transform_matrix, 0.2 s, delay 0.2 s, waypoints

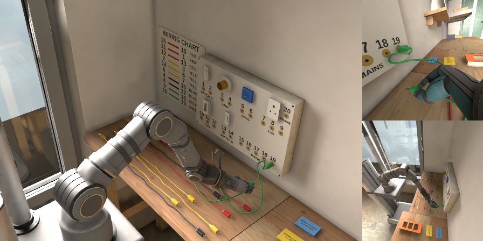R 624 -76 37, 80 5 -59, 6 -100 0, 1, tips 13 29 104, 14 48 106, 5 37 55. Base. Camera -183 -690 993, 52 64 -57, 77 -63 0
matrix: 0.593 0.062 0.803 0.624 0.034 -0.998 0.052 -0.076 0.804 -0.003 -0.594 0.037; gripper: 0.001; thumb: 0.013 0.029 0.104; index: 0.014 0.048 0.106; middle: 0.005 0.037 0.055
base: 0.000 0.000 0.000

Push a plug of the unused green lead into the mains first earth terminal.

matrix: 0.610 0.004 0.792 0.606 0.003 -1.000 0.002 -0.035 0.792 0.001 -0.610 0.107; thumb: 0.016 0.049 0.096; index: 0.018 0.028 0.097; middle: 0.005 0.038 0.053
